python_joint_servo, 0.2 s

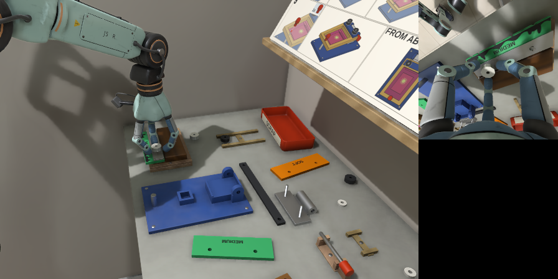R joints -20 1 103 -6 63 5, 415 130 50, 0 -1 -100, 96 28 0, 35, tips 0 -25 147, 22 13 147, -22 13 147. Torso joints 54. Base. Camera 145 -558 523, 45 72 -53, 85 -53 0
arm.servo_j([-0.342, 0.025, 1.796, -0.098, 1.095, 0.095])
arm.gripper.move(0.035)
arm.move_thumb(0.000, -0.025, 0.147)
arm.move_index(0.022, 0.013, 0.147)
arm.move_middle(-0.022, 0.013, 0.147)
torso.move(0.054)
base.move(0.000, 0.000, 0.000)

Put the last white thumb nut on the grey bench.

arm.servo_j([-0.341, 0.025, 1.797, -0.096, 1.094, 0.553])
